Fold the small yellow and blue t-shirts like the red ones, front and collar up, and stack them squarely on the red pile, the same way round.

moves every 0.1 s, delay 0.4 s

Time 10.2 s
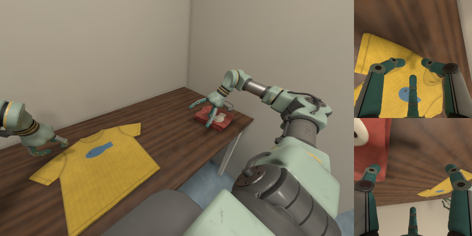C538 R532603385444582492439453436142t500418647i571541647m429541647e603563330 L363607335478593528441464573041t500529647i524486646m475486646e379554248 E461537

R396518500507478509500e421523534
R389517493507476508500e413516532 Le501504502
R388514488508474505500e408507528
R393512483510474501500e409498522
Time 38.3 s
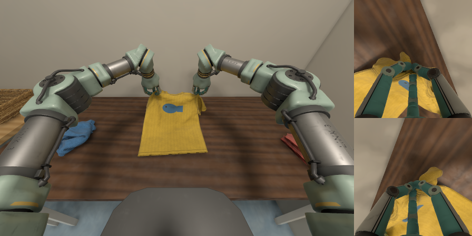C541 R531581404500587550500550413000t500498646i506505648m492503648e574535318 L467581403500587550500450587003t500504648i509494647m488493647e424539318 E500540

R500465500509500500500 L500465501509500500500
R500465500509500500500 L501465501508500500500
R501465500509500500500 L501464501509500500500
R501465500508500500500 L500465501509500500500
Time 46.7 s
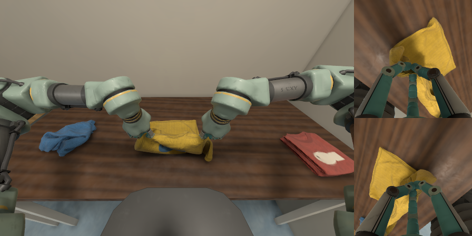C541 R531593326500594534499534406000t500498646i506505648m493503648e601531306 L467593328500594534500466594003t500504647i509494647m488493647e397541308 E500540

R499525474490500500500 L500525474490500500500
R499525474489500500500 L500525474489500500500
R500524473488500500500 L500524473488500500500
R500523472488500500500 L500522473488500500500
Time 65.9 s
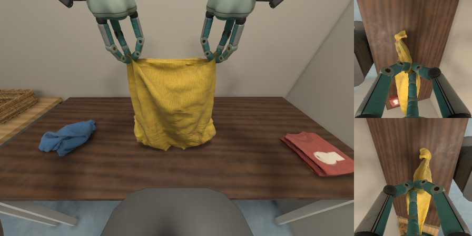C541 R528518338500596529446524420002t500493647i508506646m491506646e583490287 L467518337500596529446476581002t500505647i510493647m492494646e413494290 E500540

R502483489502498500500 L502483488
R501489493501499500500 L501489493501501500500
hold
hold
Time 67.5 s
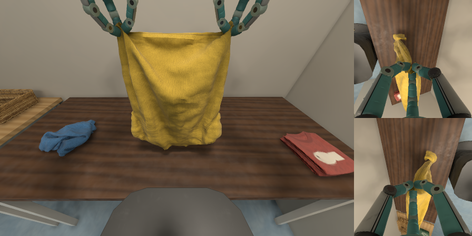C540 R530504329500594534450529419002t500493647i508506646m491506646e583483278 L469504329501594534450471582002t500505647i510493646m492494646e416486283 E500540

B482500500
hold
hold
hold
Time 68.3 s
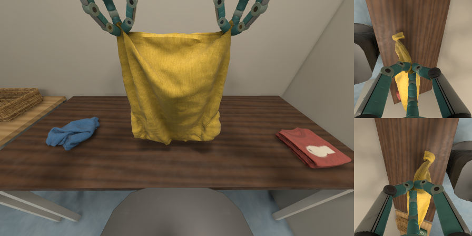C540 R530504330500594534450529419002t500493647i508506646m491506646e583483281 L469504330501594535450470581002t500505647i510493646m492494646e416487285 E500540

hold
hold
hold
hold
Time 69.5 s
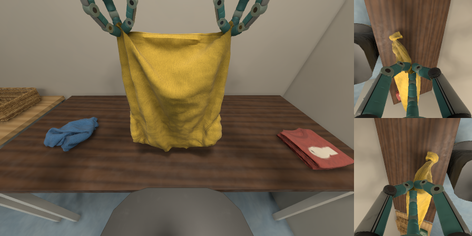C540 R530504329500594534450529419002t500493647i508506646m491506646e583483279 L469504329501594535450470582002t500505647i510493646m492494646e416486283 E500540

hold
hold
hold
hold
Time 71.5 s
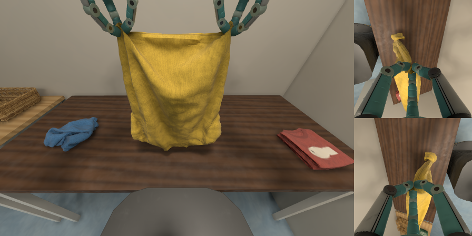C540 R530505330500594534450529419002t500493647i508506646m491506646e583483279 L469505329501594534450470582002t500505647i510493646m492494646e416486283 E500540

R500494479495499502500 L501494479494501498500
R500494477494499502500 L501494478494501498500
R500495476493500503500 L500495477494500497500
R500495476493500503500 L500495477493500497500
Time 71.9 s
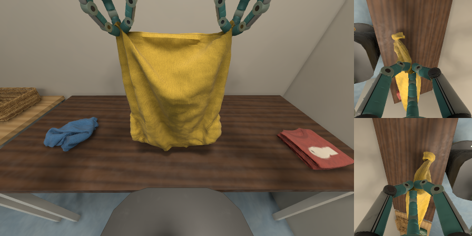C541 R530504327499595531449526418002t500493647i508506646m491506646e583482277 L469504326502595532450473582002t500505647i510493646m492494646e415486281 E500540

R501496475493500503500 L500496477493500497500
R501496475494499502500 L500496476493501498500
R501497475494499503500 L500497476493501498500
R500497475494499503500 L500497476493501498500e496497492
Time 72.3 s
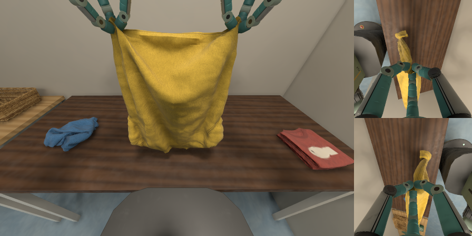C540 R530502319496597524449519416002t500493647i508506646m491506646e585482275 L470502319505597525450480584002t500505647i510493646m492494646e414484279 E500540

R500498475494500503500 L500498476494500497500e494498493
R500499476494500502500 L500499476495500497500
R500500475495500502500 L500500475495500498500
R500500475495499502500 L500500475496500498500m535522465
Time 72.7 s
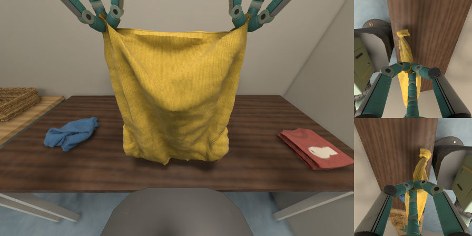C540 R530502312493598518449512415002t500493647i508506646m491506646e586481273 L470502312507598518450488586002t500505647i510493646m492494646e414484278 E500540

R500500475496499502500 L500500475496500498500
R500500476496499502500 L500500475496501498500
R500500476496500502500 L500500475496501498500
R500501476496500502500 L499501476495500498500
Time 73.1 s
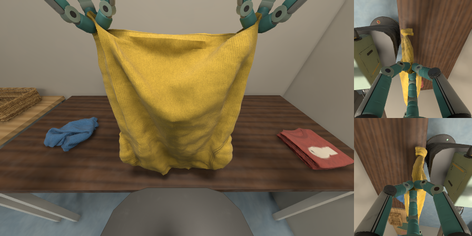C540 R530502303490599511449504414002t500493647i508506646m491506646e590482272 L470502303510599510450496587002t500505647i510493646m492494646e411484275 E500540

R500501475495500502500 L499501476495500498500
R500502476495499502500 L500502476495500498500
R501505478494499503500 L500505478494501497500
R501509482494499503500 L500509482494501497500
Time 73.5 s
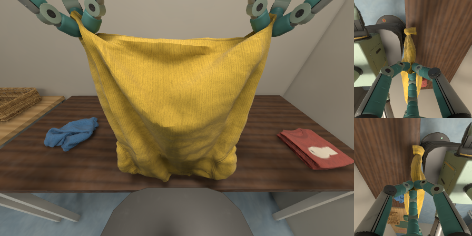C540 R530502294487599506450499414002t500493647i508506646m491506646e592483271 L470502295513599506451501587002t500505647i510493646m492494646e408485275 E500540

R501514488495500503500 L500514488
R500519494 L500519493497500499500
R500522496 L500522496
R500522497 L500522497
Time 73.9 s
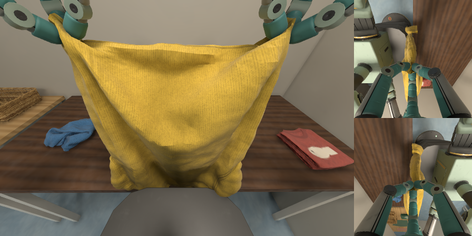C540 R530503287484599500451492413002t500493647i508506646m491506646e595485273 L470503287516599500451508587002t500505647i510493646m493494646e406488278 E500540

R500520498 L500520498
R500517498 L500517498
R500513498 L500513499
R500509498 L500509499
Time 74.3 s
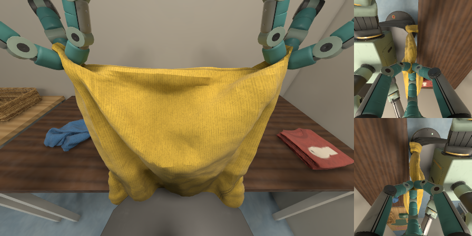C540 R530510284482598497451488414002t500493647i508506646m491506646e599490276 L470510285517598496451512587002t500505647i510493646m493494646e403493282 E500540

L500505499
hold
hold
R500499499
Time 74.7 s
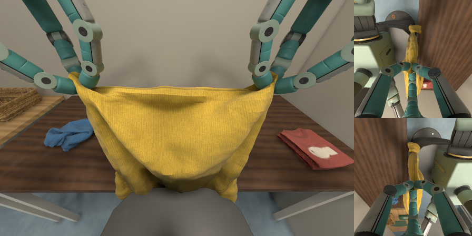C540 R530516284482598497451488414002t500493647i508506646m491506646e601493279 L470516284517598496451512587002t500505647i510493646m493494646e401496285 E500540

hold
hold
hold
hold
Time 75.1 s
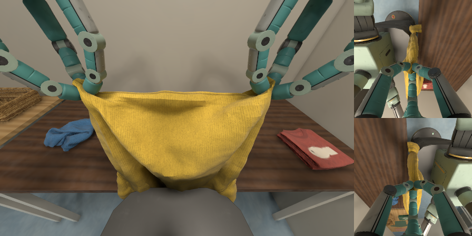C540 R530517284482598497451488414002t500493647i508506646m491506646e601493279 L470517284517598496451512587002t500505647i510493646m493494646e401497285 E500540

hold
hold
hold
hold
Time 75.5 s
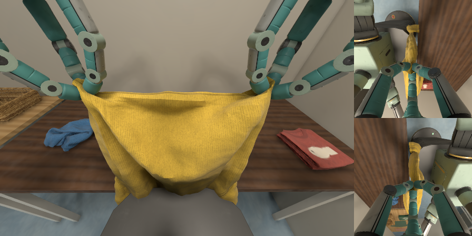C540 R530517284482598496451488414002t500493647i508506646m491506646e601493279 L470517284517598496451512587002t500505647i510493646m493494646e401497285 E500540

hold
hold
hold
hold
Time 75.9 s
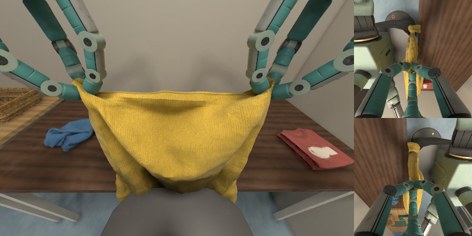C540 R530517284482598496451488414002t500493647i508506646m491506646e601493279 L470517284517598496451512587002t500505647i510493646m493494646e401497285 E500540

hold
hold
hold
hold
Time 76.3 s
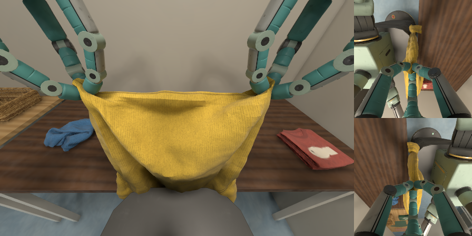C540 R530517284482598496451488414002t500493647i508506646m491506646e601493279 L470517284517598496451512587002t500505647i510493646m493494646e401497285 E500540

hold
hold
hold
hold
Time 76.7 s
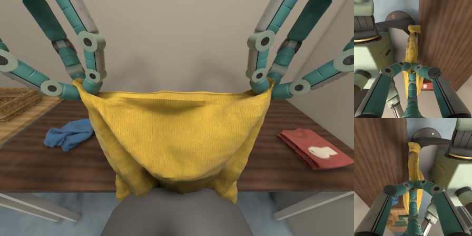C540 R530517284482598497451488414002t500493647i508506646m491506646e601493279 L470517284517598496451512587002t500505647i510493646m493494646e401497285 E500540

hold
hold
hold
hold
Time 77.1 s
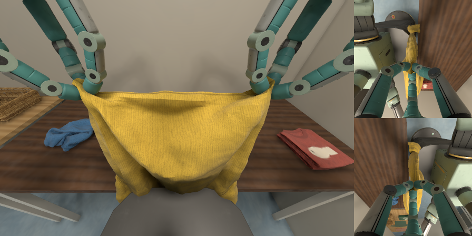C540 R530517284482598497451488414002t500493647i508506646m491506646e601493279 L470517284517598496451512587002t500505647i510493646m493494646e401497285 E500540

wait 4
R500504501501500499500 L500503501501500500500
R499509504501501499500 L500508503502499501500
R499515508501502498500 L500515508
R500519512501502498500 L500519513501498502500
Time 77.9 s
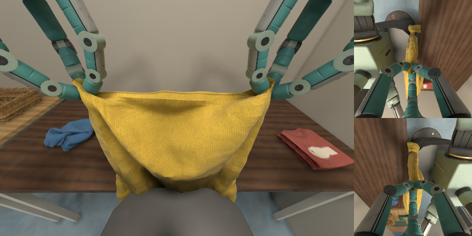C540 R530517284482598496451488414002t500493647i508506646m491506646e601493279 L470517284517598496451512587002t500505647i510493646m493494646e401497285 E500540

R500522516 L500523517501498502500
R500524519502501499500 L500524519
R500524520502501499500 L500525520502498501500
R500525520502502498500 L500525519
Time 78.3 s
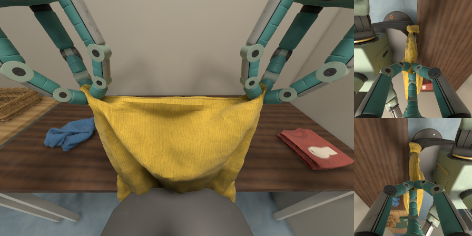C540 R530522287484599498449490415002t500493647i508506646m491506646e601495281 L470522287516599498450510586002t500505647i510493646m493494646e401499287 E500540

R500525520 L500524520502498501500
R500524520502502498500 L500524520502498502500
R500524521 L500524521
R500523522502502499500 L500523522502498502500
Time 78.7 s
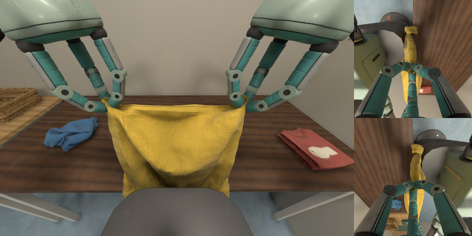C540 R530530294486599500448492415002t500493647i508506646m491506646e602499285 L470531294514599500448508585002t500505647i510493646m493494646e399504291 E500540

R500523522502502499500 L500523522
R500523522 L500523522502499501500
R500523522501501498500 L500523522501499501500
R500523523501501498500 L500523523501499501500
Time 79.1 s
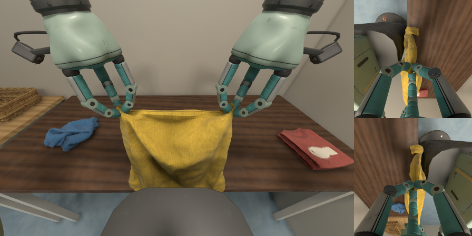C540 R530539302488599502446495416002t500493647i508506646m491506646e602503289 L470539302512599502446505584002t500505647i510493646m493494646e399508294 E500540

R500522523 L500522523501498501500
R499522523502502499500 L500522523502498502500
R500522523 L501522523
R500522523502502499500 L501522523502499501500
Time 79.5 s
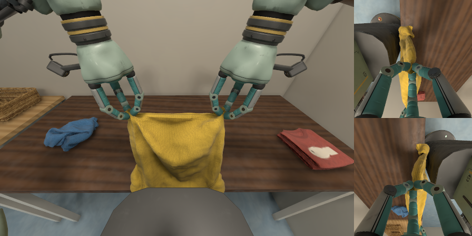C541 R530548310490599503444497417002t500493647i508506646m491506646e602508293 L470548310511599503445503584002t500505647i510493646m493494646e399513297 E500540

R500522523 L500522523502499501500
R500522523501501499500 L500522523
R500522523502501499500 L500522523501498501500
R500522523502502499500 L500522523501498501500
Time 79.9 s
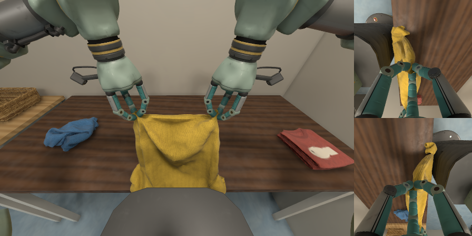C541 R530556318491599505443499418002t500493647i508506646m491506646e601512296 L470556319509599505444501583002t500505647i510493646m493494646e400517300 E500540

R500522523502502499500 L500522522501498502500
R500522523501502498500 L500522523
R500522523 L500522523502498501500
R500522523501501498500 L500523523502498501500
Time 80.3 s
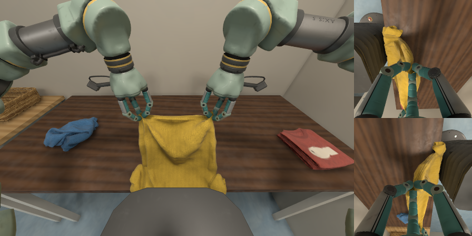C541 R530564327492599506441501419002t500493647i508506646m491506646e600516300 L470564327508600506442500581002t500505647i510493646m493494646e400522303 E500540

R500522523501502499500 L500522523
R500522523501502499500 L500522523501498501500
R500522523501502499500 L500521523501498501500
R500522523 L500522523501498502500
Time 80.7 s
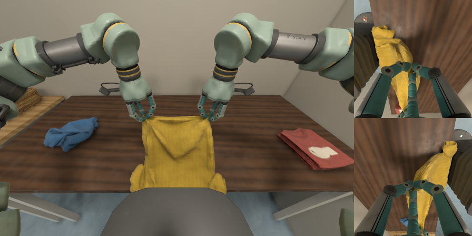C541 R530572335494600507440502420002t500493647i508506646m491506646e598520303 L470572335506600507440498580002t500505647i510493646m493494646e402526306 E500540

R500522523501502499500 L500522524
R500522523501502499500 L500522524501498501500
R500521524501502499500 L501521524501498501500
R500521523501502499500 L501521523501498501500
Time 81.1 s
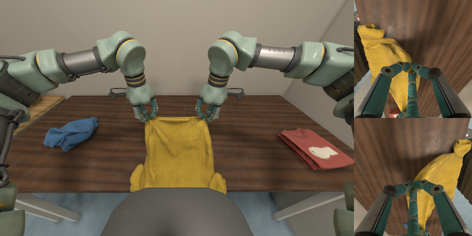C541 R530580344496600508438504421002t500493647i508506646m491506646e595525307 L470580344504600508439496579002t500505647i510493646m493494646e404531309 E500540

R500521524501502499500 L500521523501498501500
R500522524502502498500 L500522523501498501500
R500522524 L500522523501498502500
R500521524501502498500 L500521524502498502500
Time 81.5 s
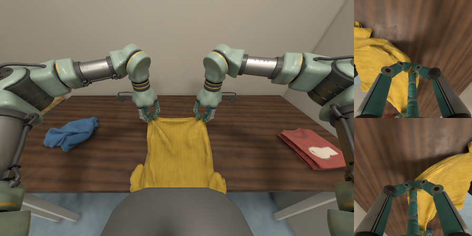C541 R530588352497600509437505423002t500493647i508506646m491506646e592530310 L470588353503600509437495578002t500505647i510493646m493494646e408535312 E500540

R500521524501502499500 L500521524
R500521523501502499500 L500521524502498501500
R500521523502502500500 L500521524502498500500
R500521524502502500500 L500521524502498500500
